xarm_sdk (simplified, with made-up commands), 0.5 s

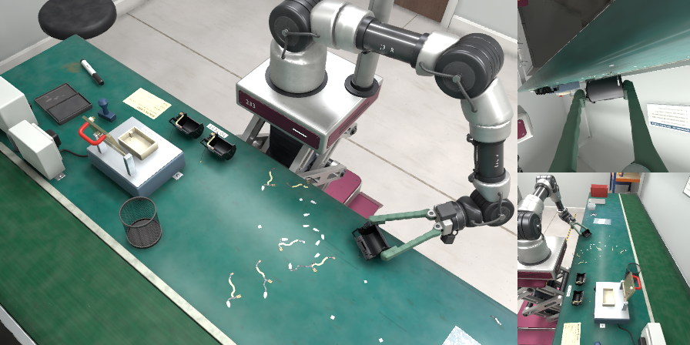R 254 415 40, 75 -61 -25, 63 78 -2, 76. Camera 883 546 982, -49 -38 -78, -64 77 2
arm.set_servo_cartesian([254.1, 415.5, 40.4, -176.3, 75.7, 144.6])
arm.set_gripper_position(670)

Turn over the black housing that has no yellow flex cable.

arm.set_servo_cartesian([254.7, 415.5, 30.8, -176.0, 75.5, 145.0])
arm.set_gripper_position(576)
